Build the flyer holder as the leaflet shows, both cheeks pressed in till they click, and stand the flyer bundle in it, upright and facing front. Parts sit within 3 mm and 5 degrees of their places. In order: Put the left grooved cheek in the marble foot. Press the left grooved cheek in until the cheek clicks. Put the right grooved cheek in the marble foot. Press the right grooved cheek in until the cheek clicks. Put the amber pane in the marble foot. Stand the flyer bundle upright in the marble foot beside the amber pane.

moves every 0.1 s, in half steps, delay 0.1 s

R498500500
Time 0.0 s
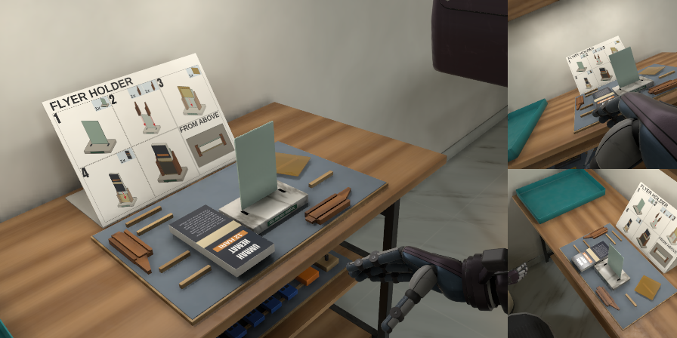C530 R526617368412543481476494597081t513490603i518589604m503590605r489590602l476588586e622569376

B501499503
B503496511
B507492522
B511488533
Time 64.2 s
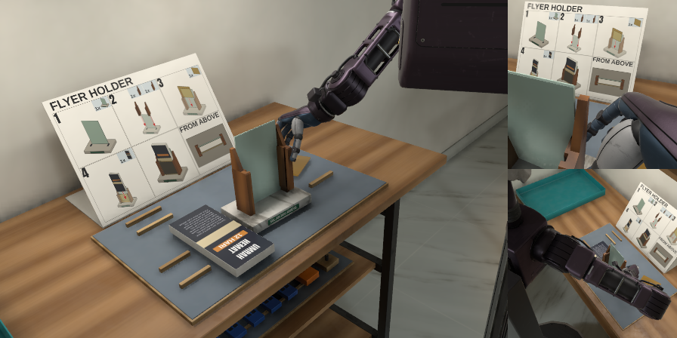C530 R501629494455581462438503578054t510495604i518547606m503578605r489559603l477560592e582551514

R489470490500502500500t504515502i499492497
Rt508512502
R497496491500502500500t509512502i499490496
R499496492500502500500
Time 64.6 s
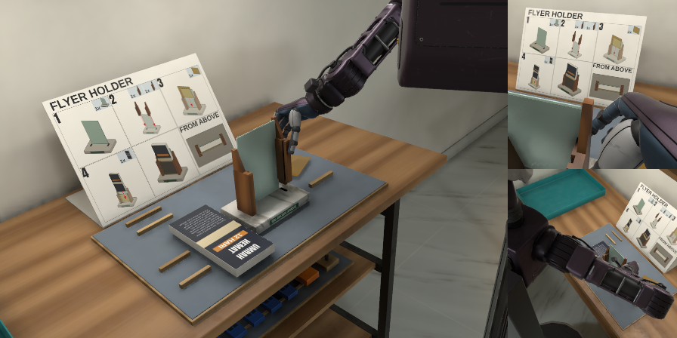C530 R501624493455581462439503579053t507497604i518549606m503578606r489559603l477560592e582549515

R500498490498504500500
R500498490498506498500
R502498488498506498500t505510501i500489496m500501500
R502498488498506498500
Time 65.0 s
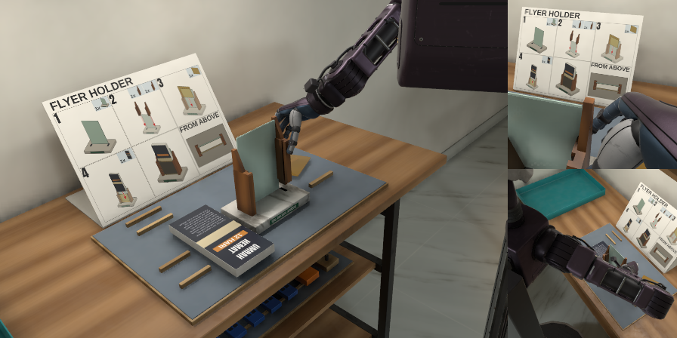C530 R501624493454581464441503581052t510499605i518551606m503578606r489559603l477560592e582549515

R502498488498508500500
R500494488498508500500
R500490490
R497484491
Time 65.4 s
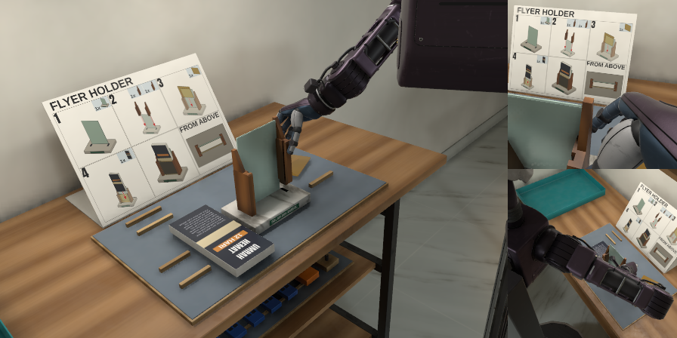C530 R502624492453581465446504584052t510500605i519551607m503579606r489559603l477560592e582549514

R497480493t505508501
R497480495
hold
hold
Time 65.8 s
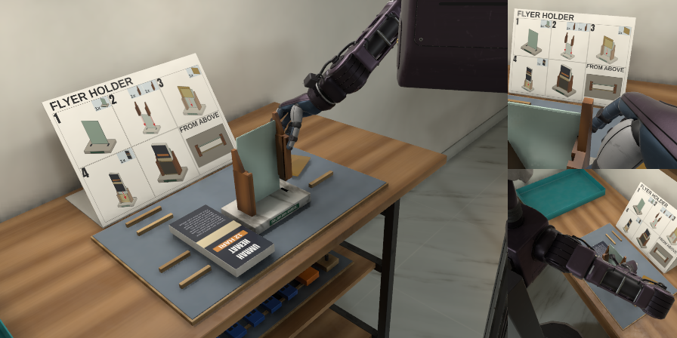C530 R502621492453581465446504584053t511500605i519551606m503579606r489559603l477560592e583548515

hold
R497504493e492500501
R497512493t506508501i498487496
R497516493
R499518494
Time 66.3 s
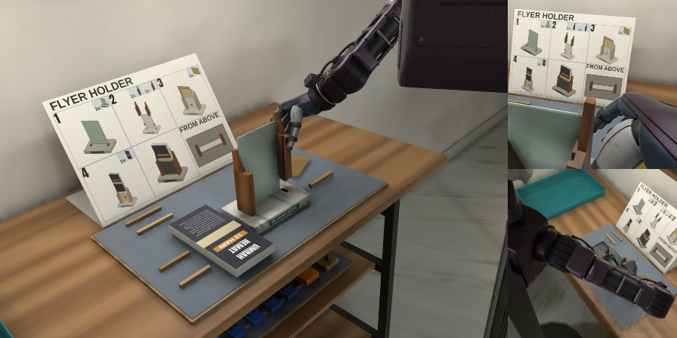C530 R502622492453581465446504584053t513499605i519551606m503579606r489559603l477560592e582547515

Rt502509501i499488496
R499506494
hold
Rt500509501
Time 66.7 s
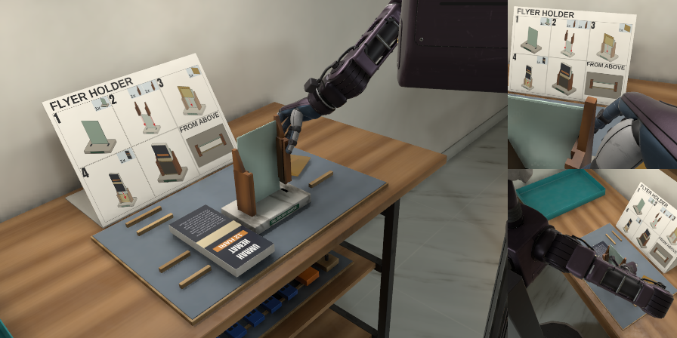C530 R502624492453581465446504584053t514499605i518551607m503579606r489559603l477560592e582549515

hold
Rt500504501i500494498
Rt501500500i500499500
R494504499500494500500i500499500m500497500
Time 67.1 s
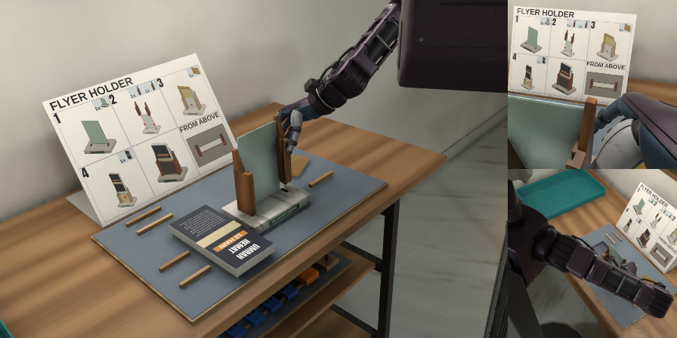C530 R502624492453581465446504584054t513499605i518552607m503579606r489559603l477560592e582549515

R487504506502484502500i500499500m500494500
R486506510504482503500m500493500
R492512511
R498518510t501505501m500498500
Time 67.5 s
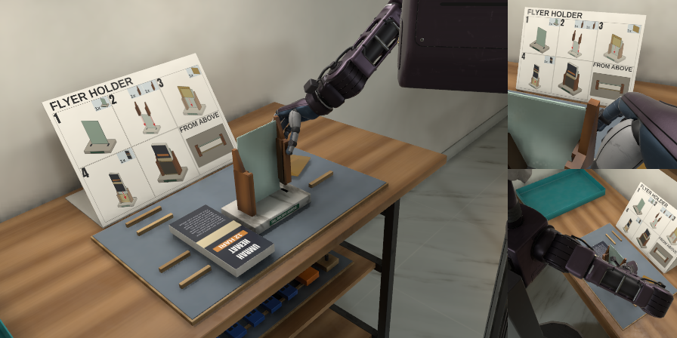C530 R500625492455581462439503579055t513495604i518552607m503573606r489559603l477560592e581549515

R500520510t501507501
R500518510
R499518508t501508502
R501518508t501509502
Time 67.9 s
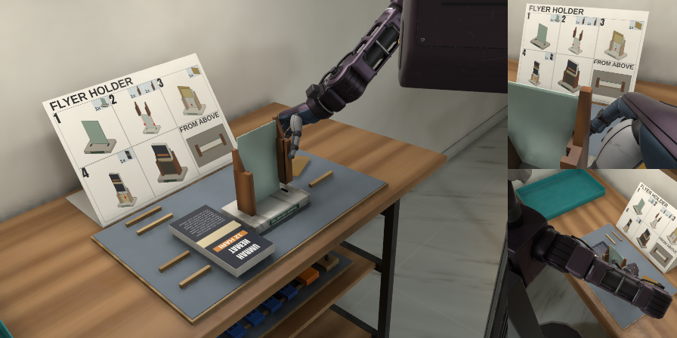C530 R501628494455581462438503578054t514495604i518552607m503571606r489559603l477560592e582550514

R500518510t501510502
R500514510t501511502
R497508506t501512502
Rt501513502
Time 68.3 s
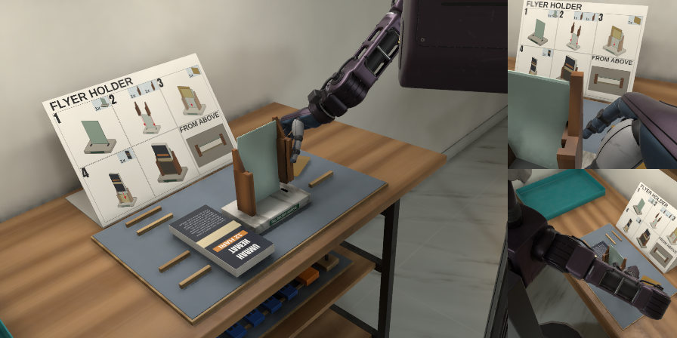C530 R502631495455581462438503578054t514495604i518552607m503571606r489559603l477560592e582552514

Rt502513501
Rt502513501
R492496501t500505501i500505499m500494500r500498500l500498500
R485470494t499501501m500488500
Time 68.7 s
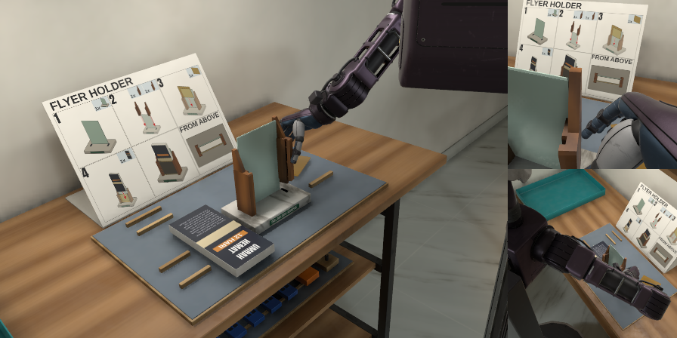C530 R502632495455581462438503578052t513496604i518552607m503571606r489559603l477560592e582552514

R480448485t500500501i500504499m500488500
R484454485t502505501i500493499m500502500r500495500l500496500
R493478491500502500500t503512502i499490498m500505499
R499494496500504500500t502516502i499489498m500504499
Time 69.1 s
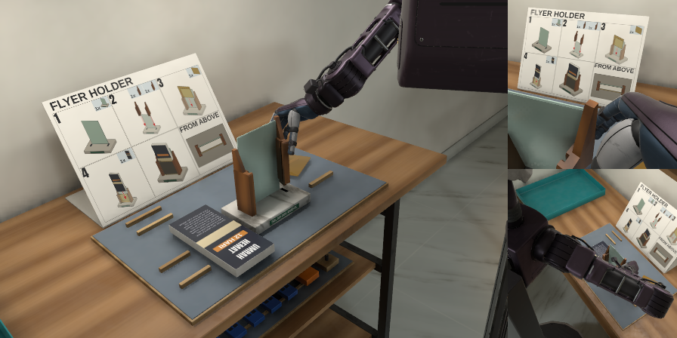C530 R500624493455581462438502578052t511493604i518552606m503563606r489555603l476557592e582549515

R500498498500504500500t502516502m500500499
R500498498500504500500i500494498
R501498496498506500500t504513501i500493497
R501498496498506498500
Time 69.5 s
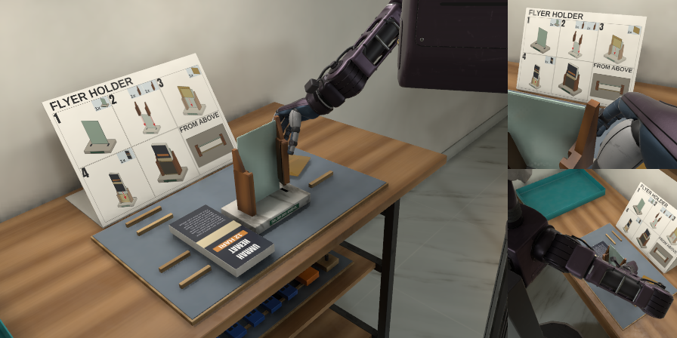C530 R501624492454581463440503580048t509497605i518550606m503565605r489553603l476555592e582549515

R503498494498508498500i499492497
R503498494498508498500t504511501i499491497
R503498492498508500500
R503494494
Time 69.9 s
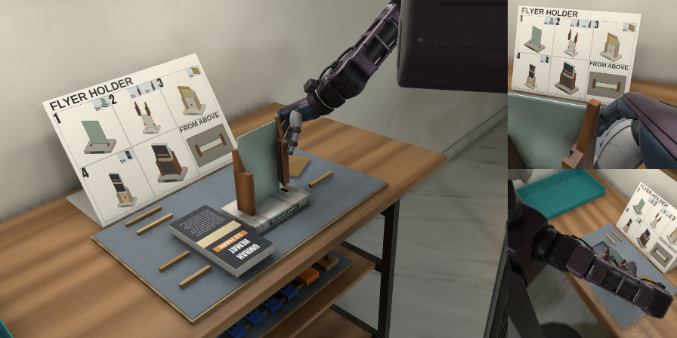C530 R501624492454581464444504583047t509499604i518551606m503565605r489553603l476555592e582549515

R503488496t505509501
R502482498500502498500t502509500i500491497m500497500r500496499l500497500
R500482498t499507500i500492498m500496500r501494498
R501486496t497507499m500496500l500496500
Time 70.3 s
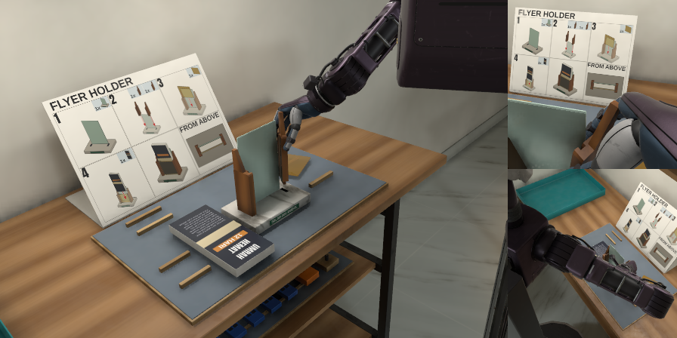C530 R501622491453581465445505584035t514506605i518546604m503563604r489554603l476553592e582548515

Rt497508499i499490498m500496500l500495500
Rt497509499m500496500
Rt497512499i499488496m500495500l501495500
Ri499488496m500496500l501496500
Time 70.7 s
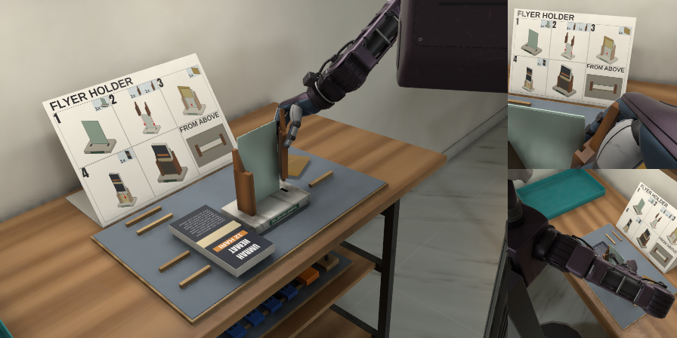C530 R501621492453581465446505584033t513506605i518544606m503558605r489553602l476548592e583547515

R499498494i499502500
Ri500502500
Ri499503501m500500499r500496499
Rm500501500
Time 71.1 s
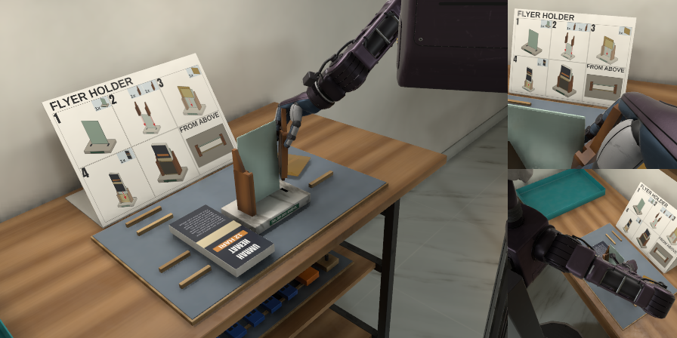C530 R501621492453581465446505584032t512506605i518545606m503556605r489553602l477545592e583547515

Ri499503500
Ri499503500
Rm500497499
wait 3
R505500505
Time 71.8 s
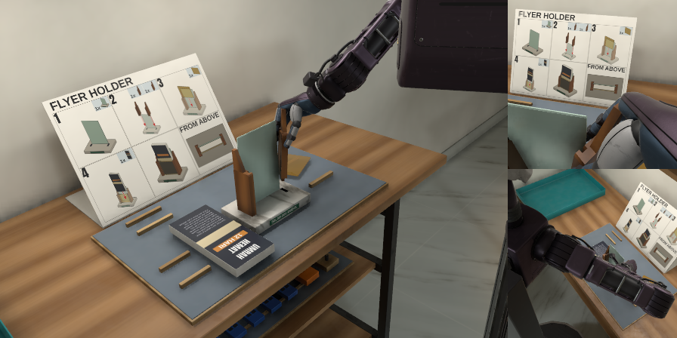C530 R501621491453581465445505584033t512506604i517548607m503556604r489554603l477545592e583547515

R510500512502496500500
R512504512506486499500
R509508506511474496500
R504512499513466494500
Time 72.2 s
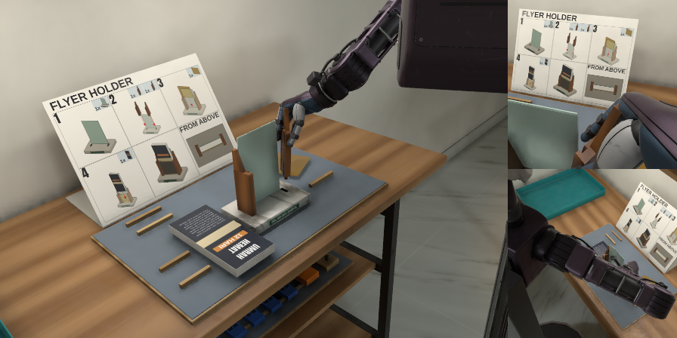C530 R503621493456582464441503580032t512506604i517547607m503556604r489554603l477545592e584546515

R499512494513464494500
R497512491513464494500
R500512490511466496500
R499508494509478497500
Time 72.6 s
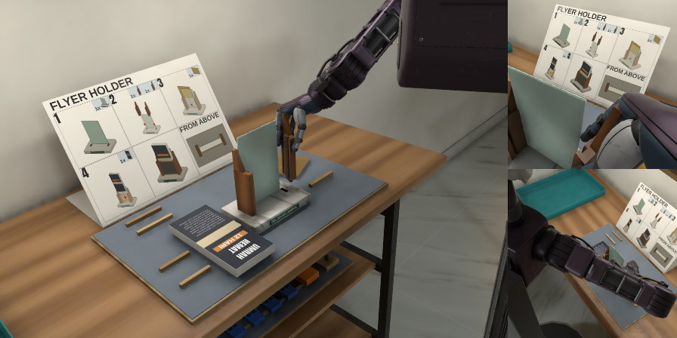C530 R504624492468587462423500564032t512506604i517547607m503556604r489554603l477545592e583545516

hold
hold
R499498496
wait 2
R498498498500498500500i499505501
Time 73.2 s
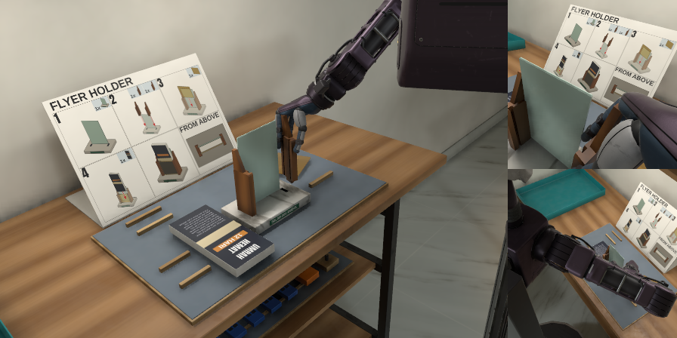C530 R504625492471588463419499559033t512506604i517548607m503556604r489554603l477545592e583545516

hold
Ri499505501
R498500498i500506501
Ri500506501
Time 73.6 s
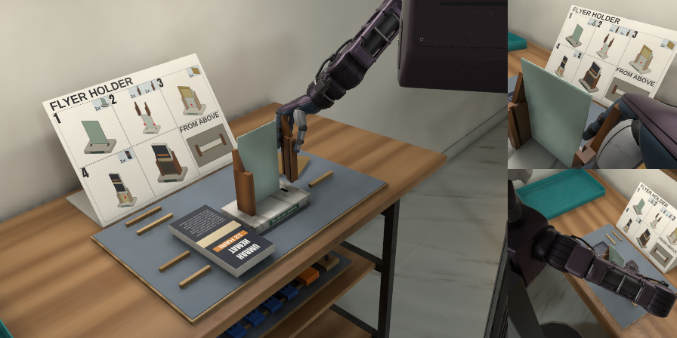C530 R504625492472588462418499558034t512506604i516552608m503556604r489554603l477545592e583544516

Ri501506500
R500500498i501506500
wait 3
Ri500503500
hold
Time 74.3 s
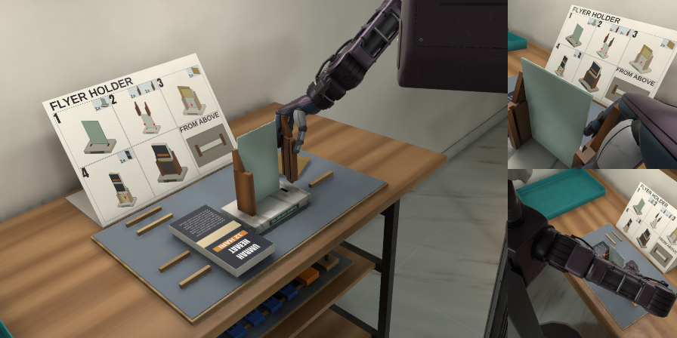C530 R504625492472588462419499558037t512506604i517556608m503556604r489554603l477545592e583545516

hold
Ri500503500
hold
Ri500503500
Ri500503500
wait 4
R498500498
hold
hold
hold
R493502491500504500500e489500502
R486504486500506500500e484510499
R483504481
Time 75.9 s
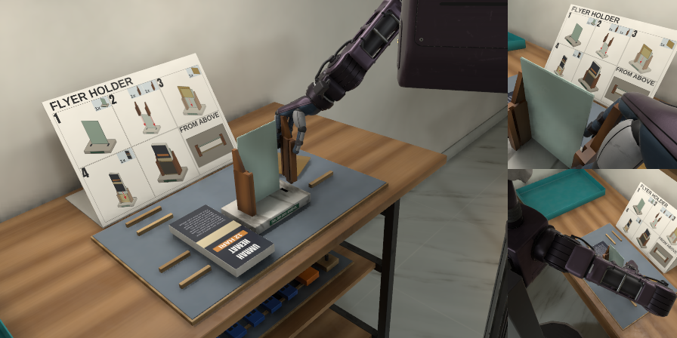C530 R503625491471588463419499559036t512506604i516556608m503556604r489554603l477545592e582545516

R486502484500502500500
R492500489
hold
hold
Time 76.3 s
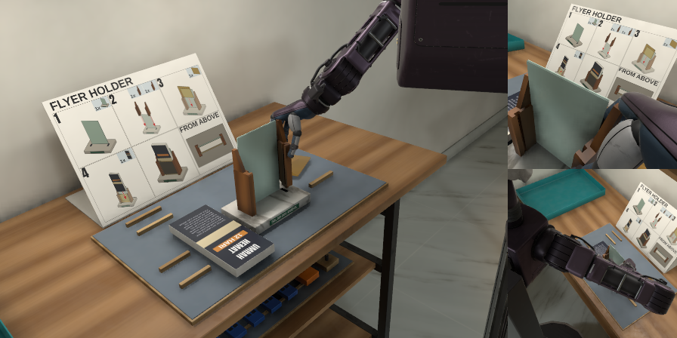C530 R501626489470588463420498560037t512506604i516556608m503556604r489554603l477545592e580547516

hold
R496500497
R495500495
R495500495500490500500
R496498497500478500500
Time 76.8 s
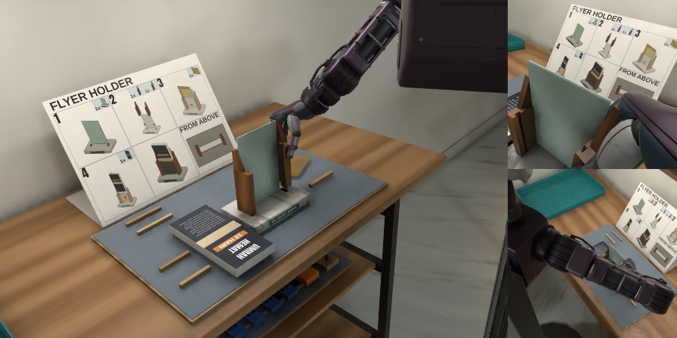C530 R500626488470588463420499560036t512507604i516556608m503556604r489554603l477545592e579548516

R498500500500470500500
R500500498500470500500
R500500498500480500500
hold
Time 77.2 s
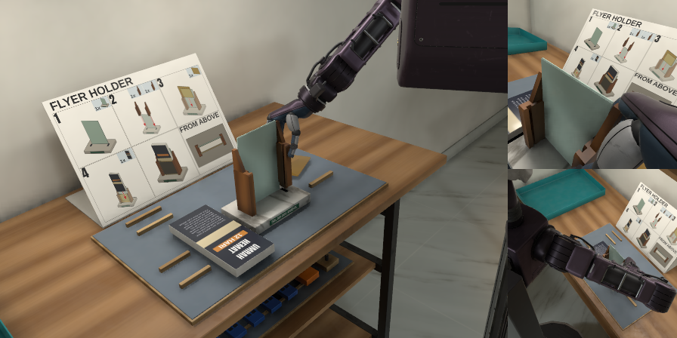C530 R500626488478588458410498544037t512507604i516557608m503556604r489554603l477545592e579546516

Ri501503500
hold
Ri502503500
R498502498
R499510496500496500500
R499516496500494498500
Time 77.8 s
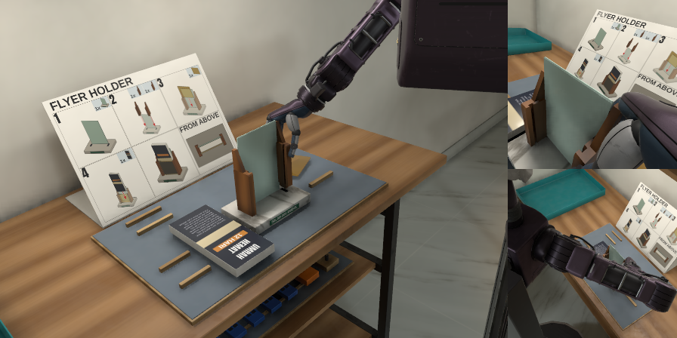C530 R500626488478588457410499543037t512507604i518558608m503555604r489554603l477545592e578546516

R500518498
R500516498500498500500
R500516498
R500514498
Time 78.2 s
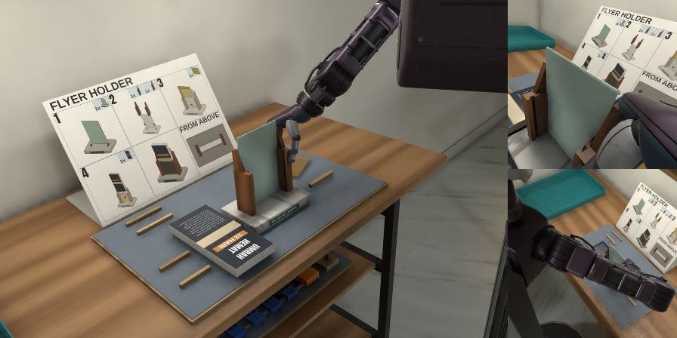C530 R500630488480588457408499540038t512507604i518558609m503555604r489554603l477545592e577548516

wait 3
Rt499506500i499501500m500499500r500497499
Rt500499500i500501500m500499500r500499500
Rt500498500i500502500m500502500r500502500l500502500
Rt500496500i500505500m500505500r500504500l500505500
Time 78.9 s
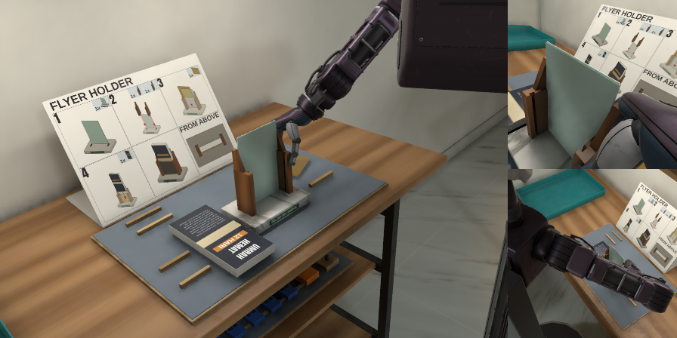C530 R500631488480588457408499540039t513505604i518559609m504555605r488554603l477545592e577549515

Rt500492499i499512497m500512500r500511500l500515500
Rt500482497i499531493m500523500r501525499l499529500
Rt500486498i500526495m500521501r501523500l498530497
Rt500494500i500515498m500516500r501516499l500518497
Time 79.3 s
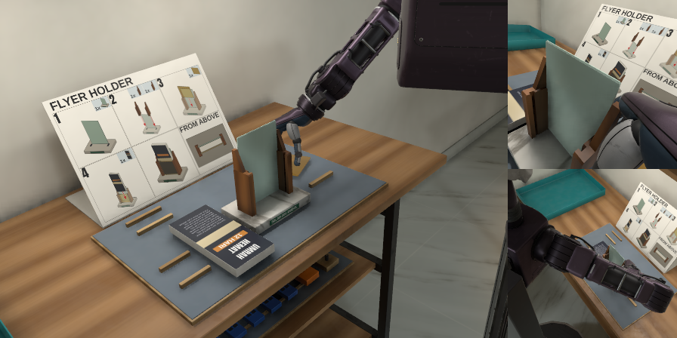C530 R500631488480588457408499540072t513492603i517579605m503574605r489573603l476569593e577549515

Rt500504502i500502501r500508499l501509496
Rt500506502i500497501l501507497
Rr500502500
hold
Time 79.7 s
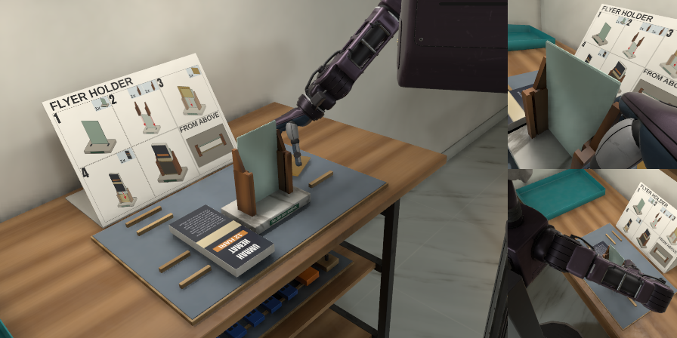C530 R500631488480588457408499540080t513493604i517585605m503585605r489585602l477582589e577549515

hold
R506490501498514502500t500505500i501494500m500494500r500495500l500496502
R512480504493530503500l500496502
R515474506491538503500i500494500m500494500r500495500l500496502
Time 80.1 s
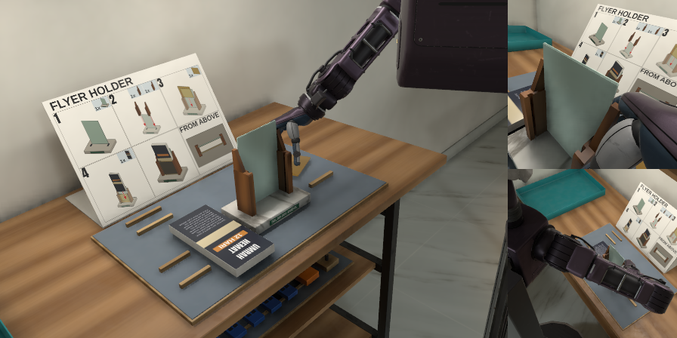C530 R501630489477587457411499545071t513497605i518581605m503581605r489582602l477582589e578549515

R514474504491540505500t500503499r500496500l500497501
R510478504489540504500t500505500i500496500
R505480505489540504500t500517500i500491500m500495500e512494500
R494482513491534505500t499501500i500501500m500499500l500499500
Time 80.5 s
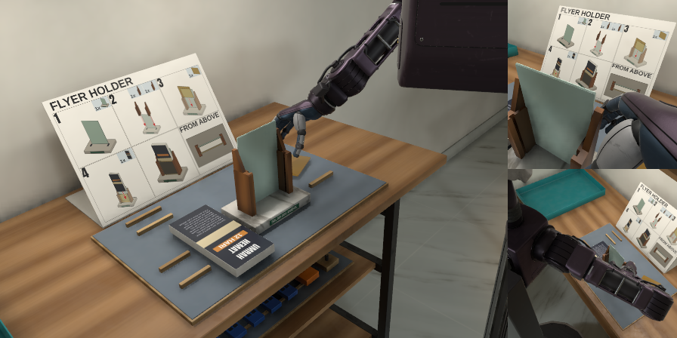C530 R503625490463583459426501568061t513503604i518575605m503577605r489578602l477578590e584548515

R485486518493526503500i500503500l500499501
R486492514496516501500t500493500l500499501
hold
R498500500l500501500
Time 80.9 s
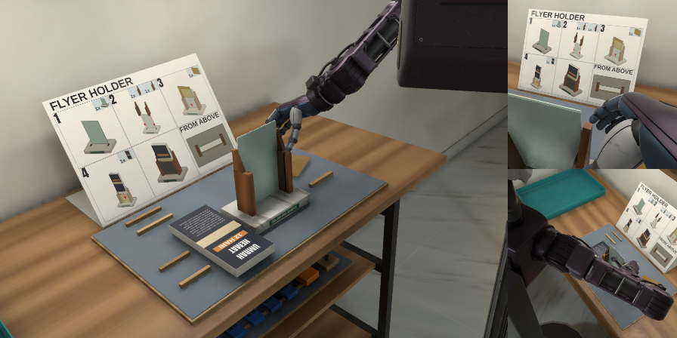C530 R501623493455581462438503578061t512503605i518576605m503576605r489577602l477578591e584548515

hold
R500500498
Rt500504500i500495500m500495500r500495500l500496501
hold
hold
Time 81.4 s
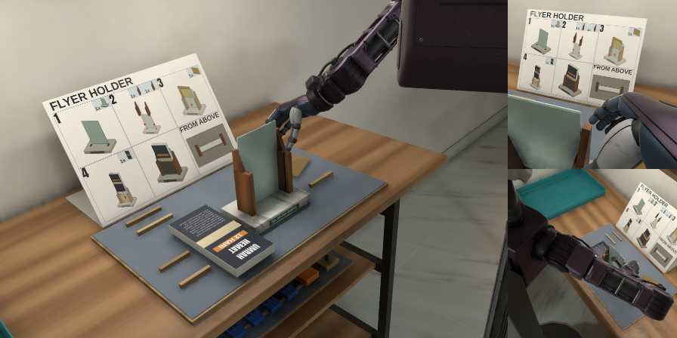C530 R501623493455581462438502578057t513504605i518574605m503574605r489575602l477574592e584548515

Rt500505500i500497500
R498504498t500515499i500492500m500496500
R498514500t500503500i500498500m500499500
R500520502t500496500i500503500m500501500
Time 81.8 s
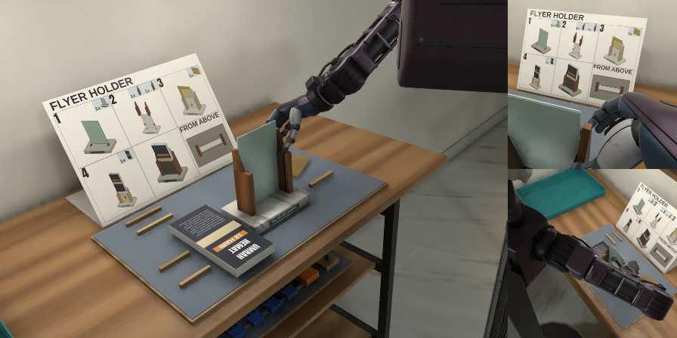C530 R501624493455581462438502578042t513514605i518567605m504570605r489573602l478571593e584548515

R503520505t499492500
R505524505t496493500
R504526503t493493500
R504528503t489493500
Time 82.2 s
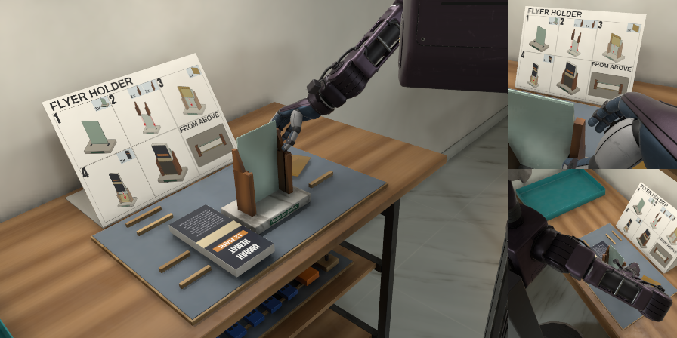C530 R502626495455581461438503578048t522510604i518571605m503571605r489573602l478571593e584549514

R504530501t488492500
R502530498t481493500
R501528496t477494500
Rt473494500l499503499
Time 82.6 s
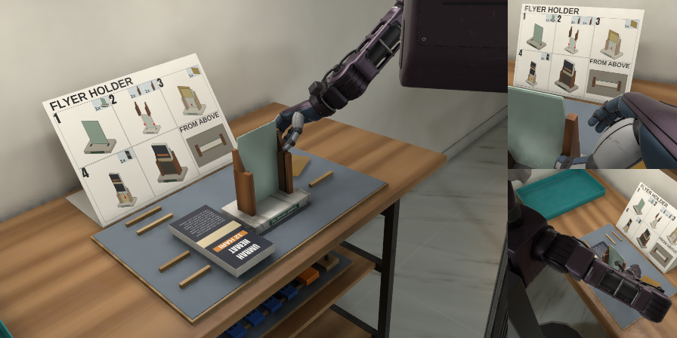C530 R503628496455580460438504578053t529506603i518571605m503571605r489573602l478571593e584550514

Rt472496499
Rt470497499
R499518492t475504500i500494500m500494500r500494500l499499499
R494498485t481512501i500488500m500488500r500488500l500493499
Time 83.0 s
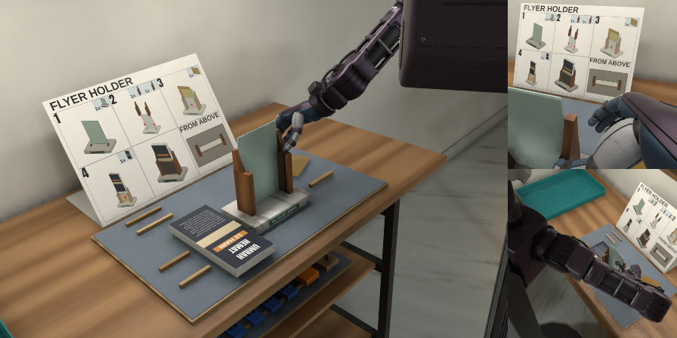C530 R502628496455580460438505578054t529505603i518571605m503571605r489572602l477571593e584550514

R489478478t484512501i500488500m500488500r500488500
R491478482t487512501i500495500m500493500l500496498
R495488491506502501500t493511500i500495500m500495500r500495500l499494499
Rt498501500i500498500m499500500r500494500l499492500
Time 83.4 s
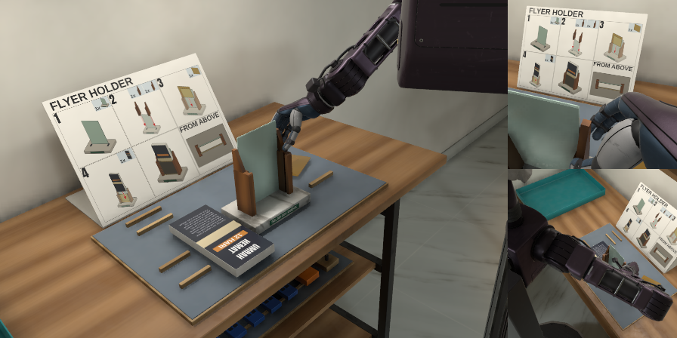C530 R501625493456581461438504578031t514515605i518560605m504559605r489560602l477563592e584549514

R501498496502504500500t500504499i500497499m500500499
R501498496t500508498i500496499m500499499
R501500494500504498500t500509498
R503500494500506498500t500510498i500494499m500496500r500497500l500497500
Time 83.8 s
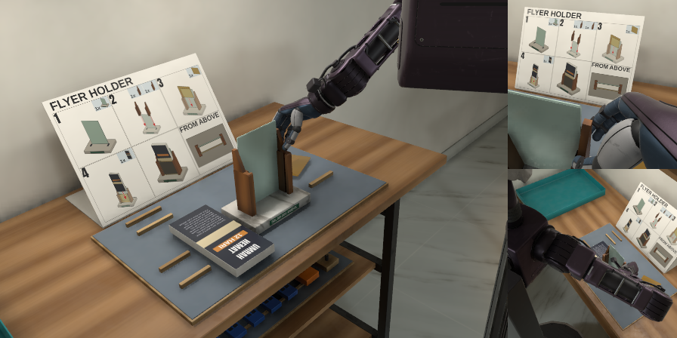C530 R502624493455581463440503580025t513519604i518555604m503557604r489554602l477556592e584549514

R503500494498508498500m500496500r500496500l500496500
R503500494498508500500t500508499i500496500m500496500r500496500l500496500
R503500494498506500500t500507499i500494499m500497500r500497500l500497500
R503496494t501507499i499492499m500497500r500497500l500497500
